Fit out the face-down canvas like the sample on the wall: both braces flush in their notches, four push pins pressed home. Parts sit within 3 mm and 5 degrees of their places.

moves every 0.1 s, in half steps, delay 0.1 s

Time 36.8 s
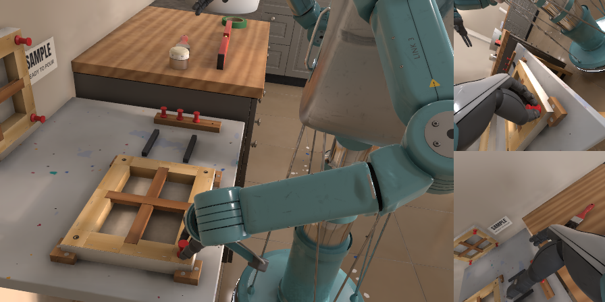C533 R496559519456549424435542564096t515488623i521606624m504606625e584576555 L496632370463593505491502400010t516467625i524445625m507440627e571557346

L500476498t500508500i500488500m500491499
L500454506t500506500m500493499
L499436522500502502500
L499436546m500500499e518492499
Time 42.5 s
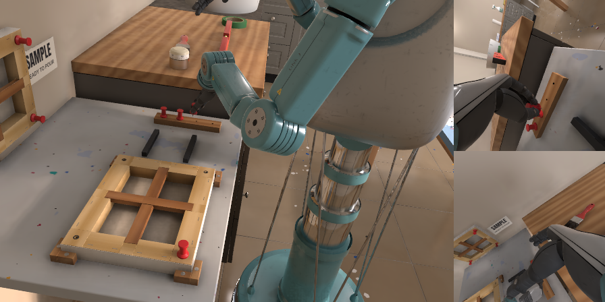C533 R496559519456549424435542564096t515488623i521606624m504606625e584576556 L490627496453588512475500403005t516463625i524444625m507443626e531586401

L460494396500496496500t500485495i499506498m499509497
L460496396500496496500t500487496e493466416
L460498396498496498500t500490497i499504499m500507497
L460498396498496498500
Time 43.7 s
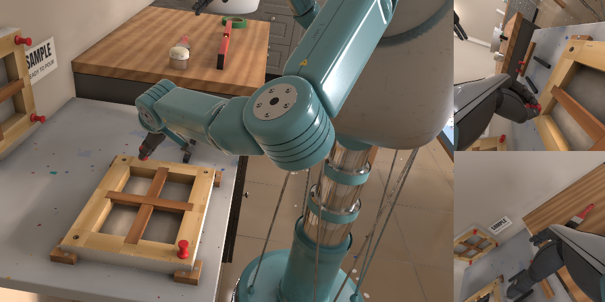C533 R496559519456549424435542564096t515488623i521606624m504606625e584576555 L465624429457590507484500401005t515463624i524445625m507443626e527556354

L460496396500494498500
L460498396498494498500
L462498396498496498500
L462498398500496498500
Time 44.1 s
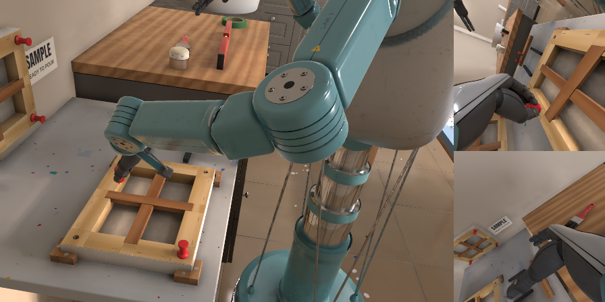C533 R496559519456549424435542564096t515488623i521606624m504606625e584576556 L457623406459591505487500401005t515463624i524445625m507443626e528550350

L462502398500496498500
L462506402498496498500t500488496m499508496
L465510414498496498500t500486495i499505498m499509496
L474516439t500485495
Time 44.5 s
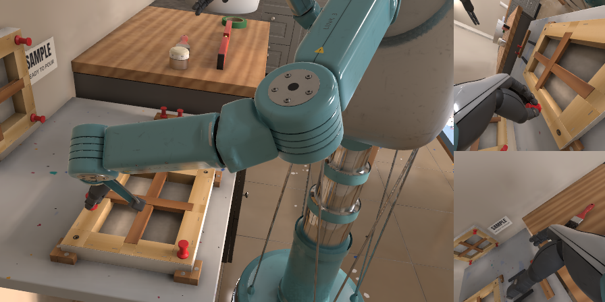C533 R496559519456549424435542564096t515488623i521606624m504606625e584576556 L449624384460592505490501401005t515463624i524445625m507443626e527552351

L486516465
L495510484t500487495
Lt499489497i499503499m499507497
hold
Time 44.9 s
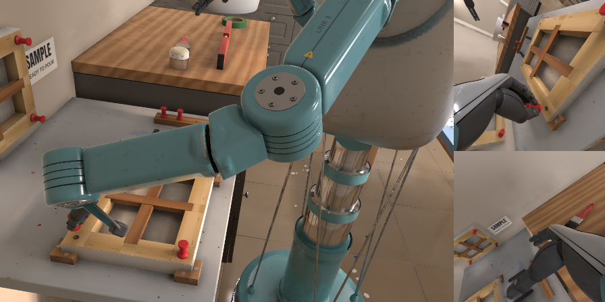C533 R496559519456549424436542564096t515488623i521606624m504606625e584576556 L446626375461592504491501400004t515463624i524445625m507443626e524554354

hold
Lt500489496
Le502514508
Le507528516
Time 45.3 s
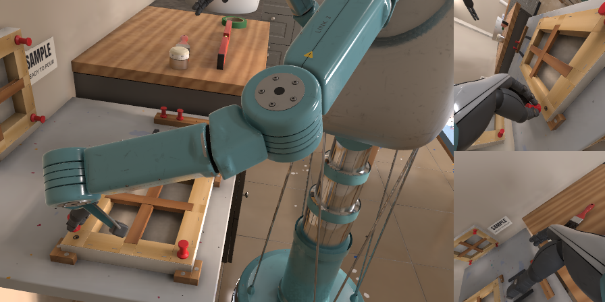C533 R496559519456549424435542564096t515488623i521606624m504606625e584576556 L446626375461592504491500400005t515463625i524445625m506443626e524554354

L500500500e509536522
Le507538526
Le506536528
Le502534530
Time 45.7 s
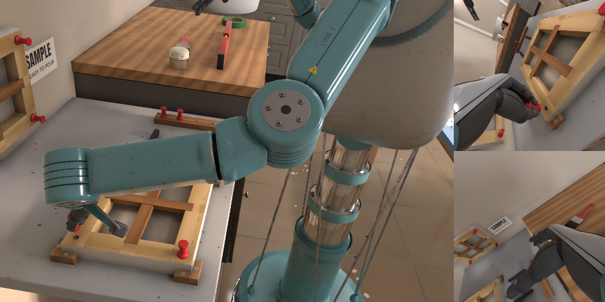C533 R496559519456549424435542564096t515488623i521606624m504606625e584576555 L446626375461592504491500400005t515463624i524445625m506443626e526561359

Le500534532
Le498532536
Le494526534
L498504500500500496500
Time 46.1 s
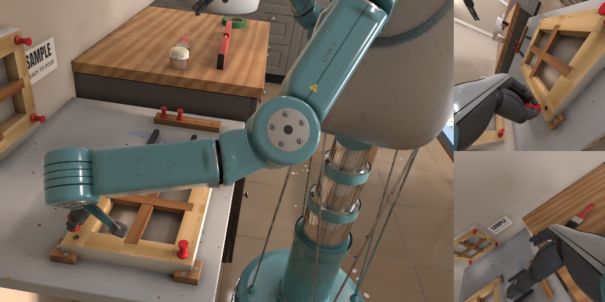C533 R496559519456549424436542564096t515488623i521606624m504606625e584576555 L446626375461592504491500400005t515463624i524445625m506443626e526568365

L498508500502500494500
L498508500502500496500
L500508500502500496500
L500508500
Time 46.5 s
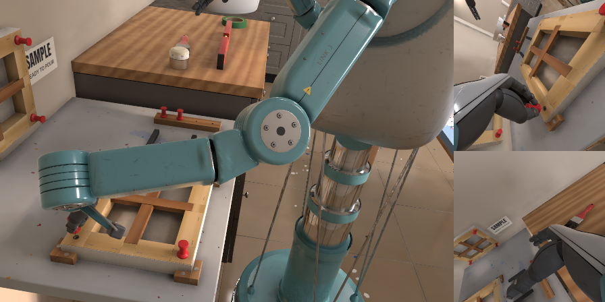C533 R495559519456549424436542564096t515488623i521606624m504606625e584576555 L446628375463593505491502400005t515463624i524445625m506443626e523569369

L498508500
L498512500
L500516500
L502520500
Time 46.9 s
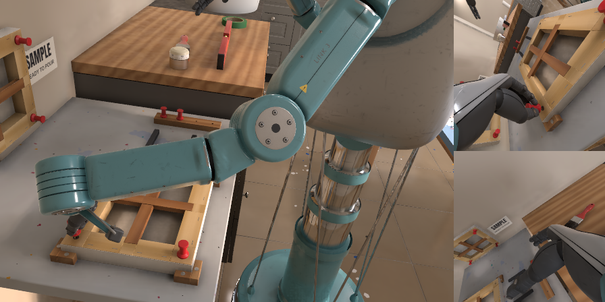C533 R496559519456549424436542564096t515488623i521606624m504606625e584576555 L446630375465593505491502400005t515463624i524445625m506443626e521568369

L500522498
L496528492500500498500t499488496i499504498m500508496
L495532488502500498500t499487496i499505498m500509496
L495532486502500498500t499486495i498507497m500510495
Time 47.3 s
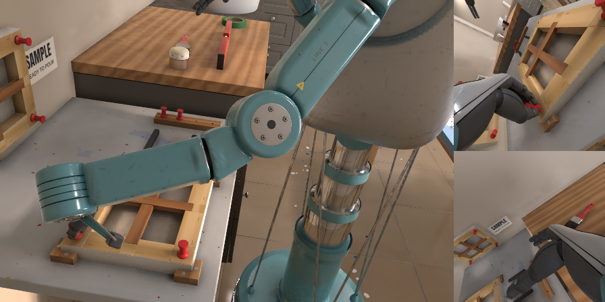C533 R496559519456549424435542564096t515488623i521606624m504606625e584576555 L445632375465593506491503400005t515463624i524443625m506443626e519567371

L493532484502500498500t501486495m499509496
L493532484504500498500
L495530488504498498500t501488496e435440520
L493530490496498498500t500495499i499507499m500508497e484490507
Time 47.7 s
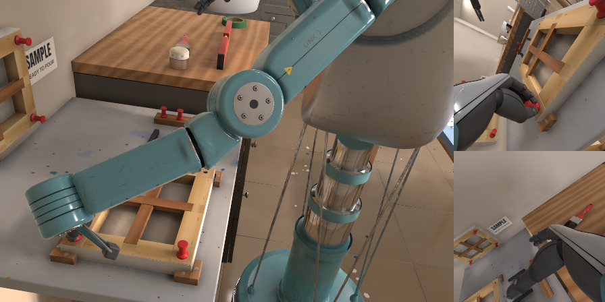C533 R497559520456548424435542564096t515488623i521606624m504606625e584576555 L445633374466593512490509401004t516460623i524440625m506441626e510560373

L496526496488498501500t500497499i499507499m500508497e546550493
L502514504486498503500
L504500508488496503500
L504494508
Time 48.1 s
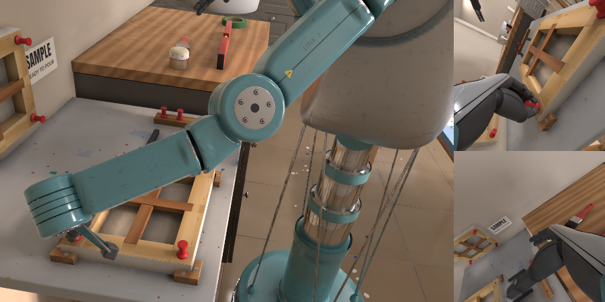C533 R496559519456549424435542564096t515488623i521606624m504606625e584576555 L445633374466593510490507401004t516460624i524441626m506441627e515564372

L502490506t500493498
Lt500491498i499504499
L500494500t500490497
Lt500489496i499505498m500507497
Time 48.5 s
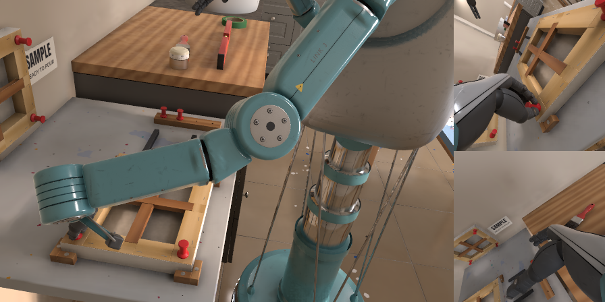C533 R496559519456549424435542564096t515488623i521606624m504606625e584576555 L446632375465594507491504400004t516462624i524443626m506442626e520568370

Lt500488496
Li499506498
L500500500t500494498i499503499m500504498
L500502500498500502500t500501500i499500500m499500500
L500504502496500502500i500499500m500499500
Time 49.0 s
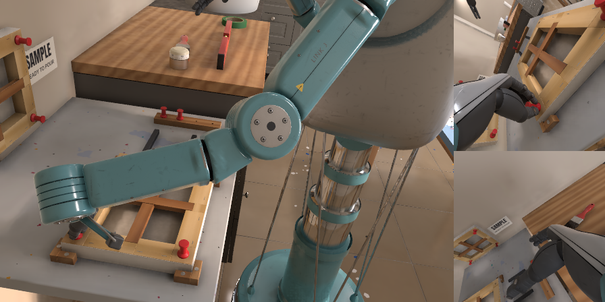C533 R495559519456549424435542564096t515488623i521606624m504606625e584576555 L446632375465593506491504400005t516461624i525442626m506442627e520568370

Lt500502500i500498500m500498500
L500500500t500502500i500498500
Lt500503500i500496500m500497500
L500488500t499509500i500492500m500492499
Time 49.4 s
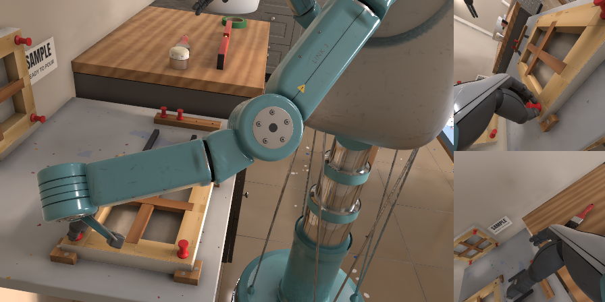C533 R496559519456549424435542564096t515488623i521606624m504606625e584576555 L446632375464593505491502400010t516464624i524440626m506440627e521568370

L502470500t499510500i500492500m500492499
L505448510m500494499
L507434526500502500500
L515442553500506500500i499500499
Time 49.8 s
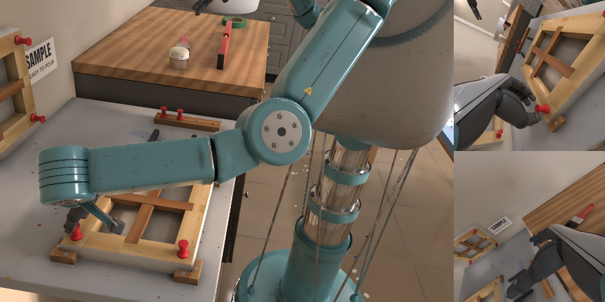C533 R496559519456549424435542564096t515488623i521606624m504606625e584576555 L446624377464593505491502400027t515474624i524431626m506432626e524569368

L523466581502508502500
L528490601502508504500
L530502604502508504500
L530506604502508504500
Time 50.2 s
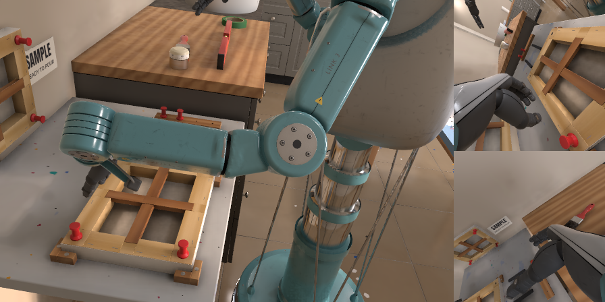C533 R496559519456549424436542564096t515488623i521606624m504606625e584576555 L451618394463593507486502401028t515474624i523432625m506431626e531573369

L528506605502508504500
L528508605500508504500
L530508602500508504500
L530508602502508504500
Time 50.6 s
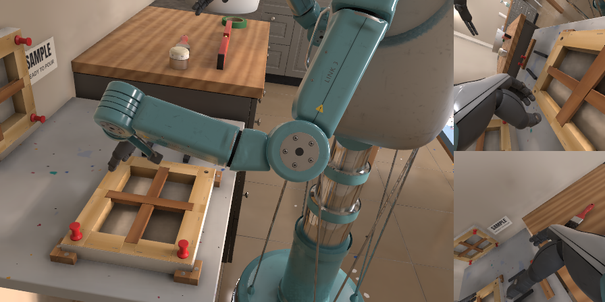C533 R496559519456549424436542564096t515488623i521606624m504606625e584576555 L457619417461591509480501402028t515474624i523432625m506431626e536580375

L530508602502510502500
L528506605502510502500e505522548
L528508605500508504500e507522552
L530508604500508504500e507518552
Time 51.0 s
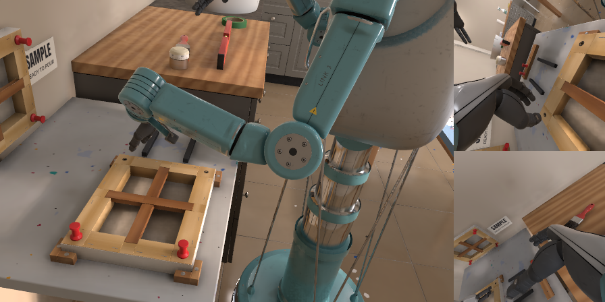C533 R496559519456549424436542564096t515488623i521606624m504606625e584576555 L463621439460591512474502403028t515474624i523432625m506431626e537584384

L530506602502508504500e503514552
L530506602502508504500e503514556
L528508605502508504500e501512558
L530508604500508502500e497508554
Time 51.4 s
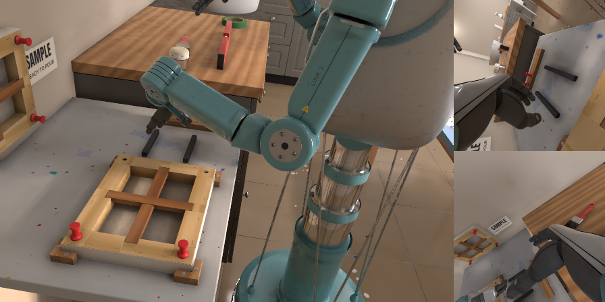C533 R496559519456549424436542564096t515488623i521606624m504606625e584576555 L468623461458589515469501405028t515474624i523432625m506431626e538588395

L530506604500508504500e486500543
L530506602500510504500e476494531
L528508603502510504500e464488528
L528508599502508502500e464488532
